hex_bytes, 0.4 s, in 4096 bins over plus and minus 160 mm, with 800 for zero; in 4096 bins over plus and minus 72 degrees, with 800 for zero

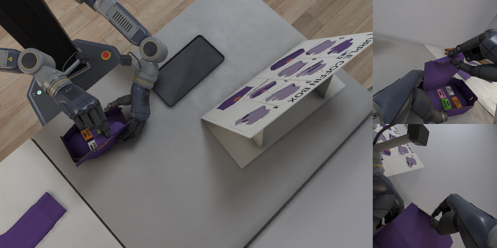R -210 779 190, 40 62 -67, 64 -71 -28, 0, tips 15 41 123, 15 59 127, 7 45 63, -10 43 56, -22 42 51. L -207 878 235, -78 50 -38, -44 -1 90, 76, tips 16 1 124, 21 -92 125, 4 -90 125, -12 -86 121, -27 -89 109. Base. Camera 916, 0 97 26, 100 0 0

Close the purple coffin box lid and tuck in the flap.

8047CE76D8327E2815D9D7FF75680E7ED8AD7EA8017FA8378067ED8378007F181F8008008008008008005CA8008008008008008008008008008008008007FF7E67F7800800800
